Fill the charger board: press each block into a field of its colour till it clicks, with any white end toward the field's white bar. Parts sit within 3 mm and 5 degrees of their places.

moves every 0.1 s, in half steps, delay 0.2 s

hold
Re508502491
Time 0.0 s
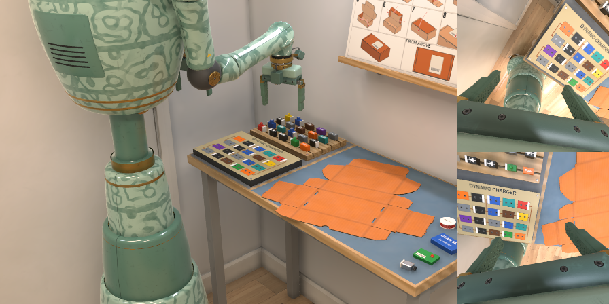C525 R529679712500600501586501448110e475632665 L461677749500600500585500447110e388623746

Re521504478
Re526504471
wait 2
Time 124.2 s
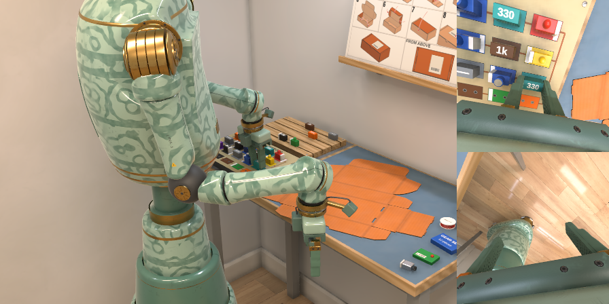C525 R536715563501600501499501400110e466670581 L509726706507600505560500420031e444659742

hold
L500498500
L503486500
L509472505
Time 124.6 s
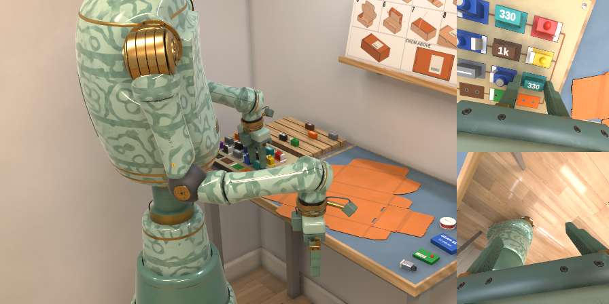C525 R536715563501600501499501400110e466670581 L509725707507600505560500420041e444659742

L528466519
L548468533
L568478548
L581490558
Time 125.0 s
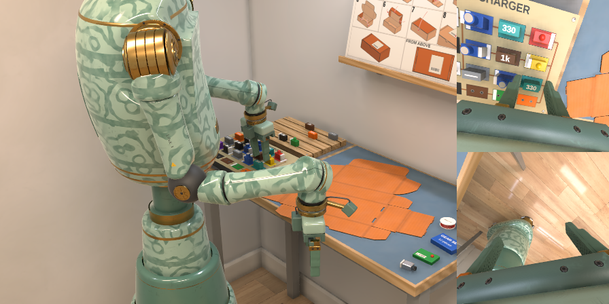C525 R535715563501600501499501400110e466670581 L513719709508600505560500420041e446658744

L588498560
L588498560
L586498561
L586496561
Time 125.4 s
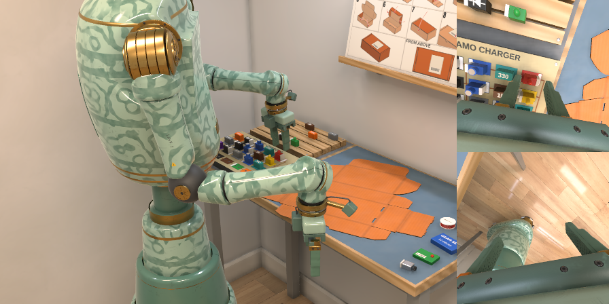C525 R536715563501600501499501400110e466670581 L532718723507600505559500420041e461657746

L585496560
L585498560
L586498561
L586498561
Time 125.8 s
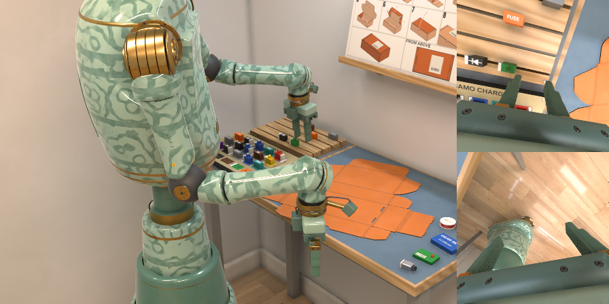C525 R536715563501600501499501400110e466670581 L549718734506600505559500419041e472655746

L582502560
L575506555
L558508540
L536508525
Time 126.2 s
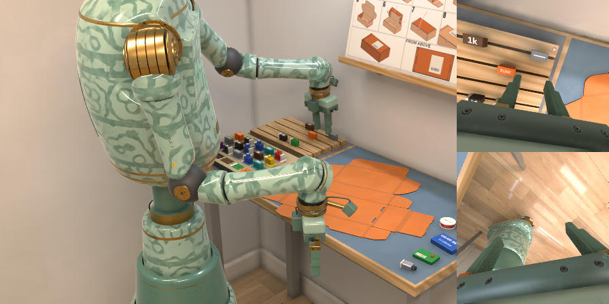C525 R536715563501600501499501400110e466670581 L567718747506600504559500419041e490650742

L516504513
L504502505
hold
hold
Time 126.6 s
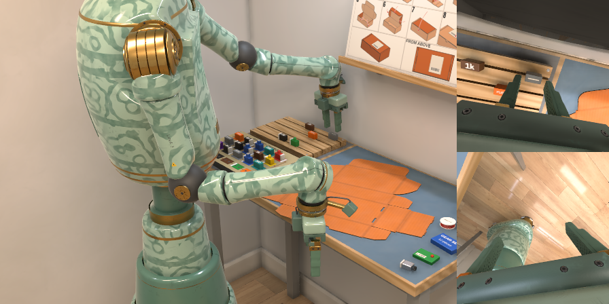C525 R536715563501600501499501400110e466670581 L574720752506600505559500419041e501645738

L500510497
L500520497
L500526497
L500528500
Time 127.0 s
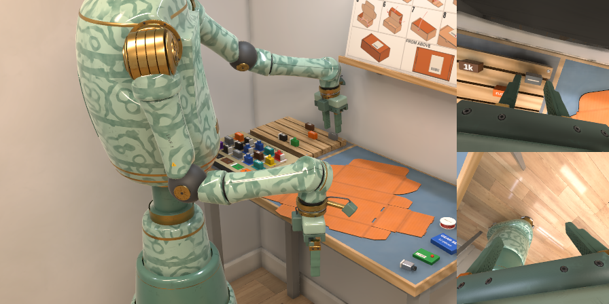C525 R536715563501600501499501400110e466670581 L574721752507600505559500419041e501645738

L500524500
L500516500500500497500
hold
hold
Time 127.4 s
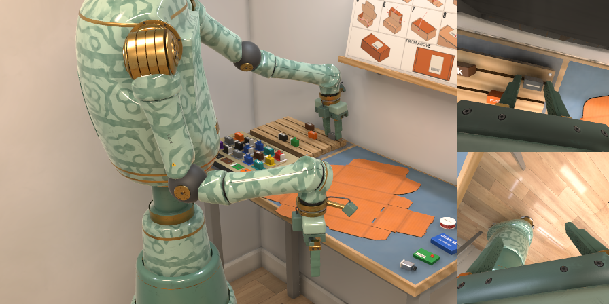C525 R536715563501600501499501400110e466670581 L574727751507600505559500419041e504644734

hold
L500500500500500500460
hold
hold
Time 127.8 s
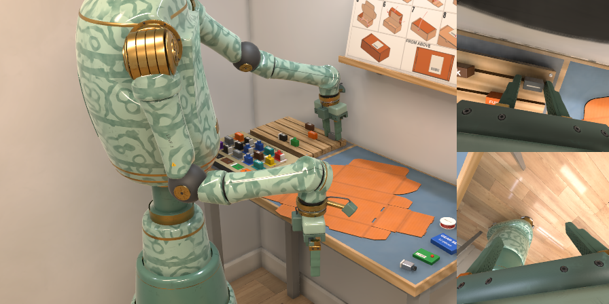C525 R536715563501600501499501400110e466670581 L574727751508600505559500419041e504644735

hold
L500496500
L500488500
L497476500
L494458499
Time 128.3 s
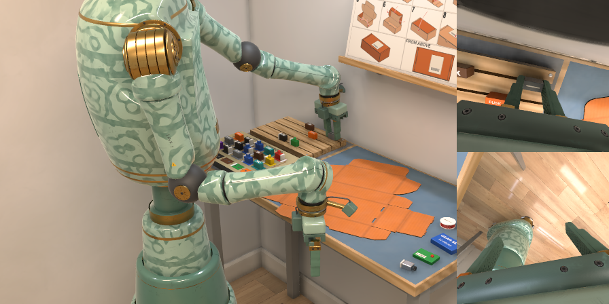C525 R536715563501600501499501400110e466670581 L574727751508600505559500419031e504644735

L487446497
L463448496
L435458493
L410476491
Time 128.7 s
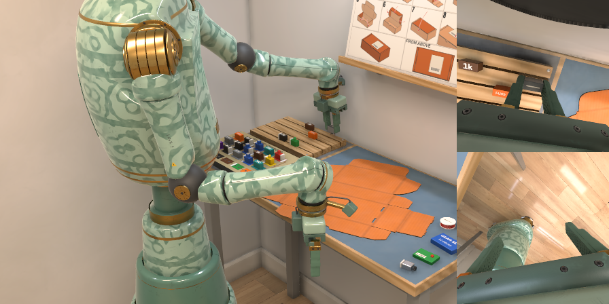C525 R536715563501600501499501400110e466670581 L573719751508600506559500419031e499646739

L394492491
L389500490
L389502490500500503500
L389502490
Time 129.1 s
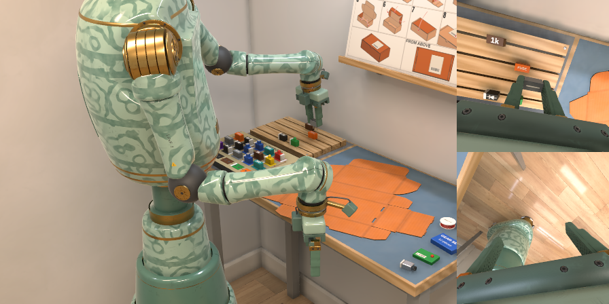C525 R536715563501600501499501400110e466670581 L556713750509599506559500419031e479650749

L389502490
L387502488497500503500
L387502488
L387504491
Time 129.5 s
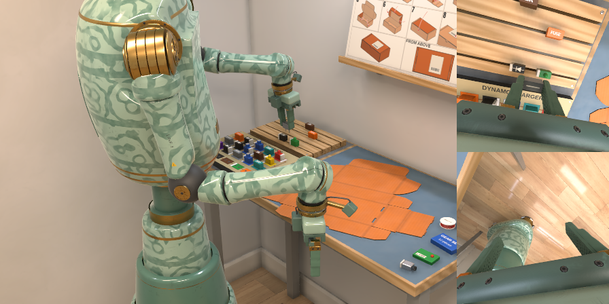C525 R536715563501600501499501400110e466670581 L532713749508599506559500420031e457647758

L390504492e407462509
L389502490e405462497
L389502490e403460489
L390502492e407460480
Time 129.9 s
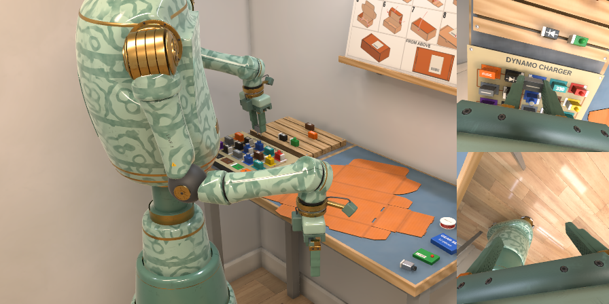C525 R536715563501600501499501400110e466670581 L508714747508600505560500420031e437639762

L390506492
L396520492
L404534493
L427536495
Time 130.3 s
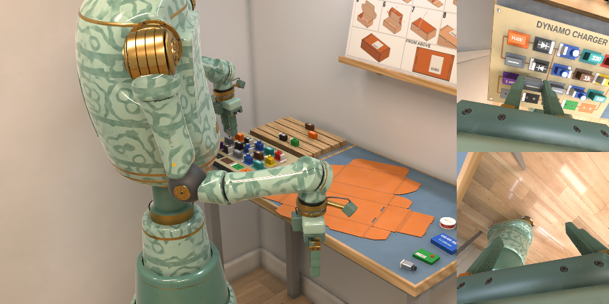C525 R536715563501600501499501400110e466670581 L484714745508600505560500420031e416630758

L452530498
L476518499
hold
hold
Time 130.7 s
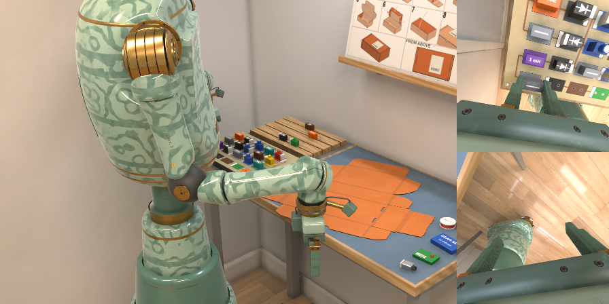C525 R535715563501600501499501400110e466670581 L468721744507600506560500420031e405626751

hold
L500502500
L498508501
L498512501
L498516501
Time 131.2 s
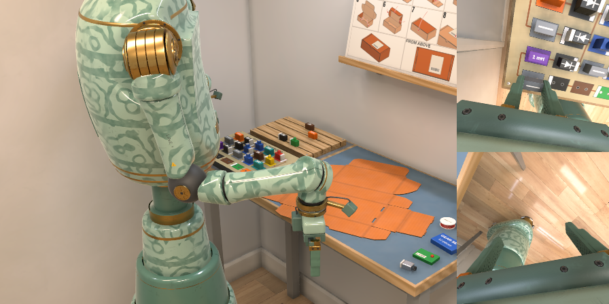C525 R536715563501600501499501400110e466670581 L467722744507600505560500420031e404626750

L500520500
L498524501
L498524501
L498524501
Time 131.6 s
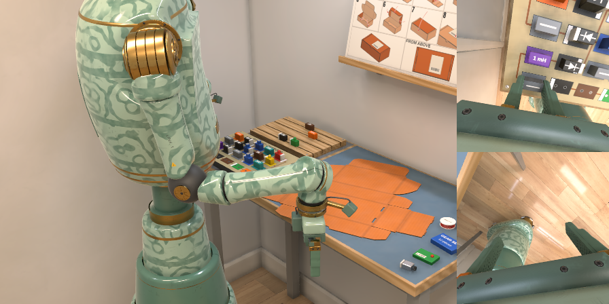C525 R536715563501600501499501400110e466670581 L467726744507600505560500420031e405628749

L498512501
L498498501
L498494501
hold
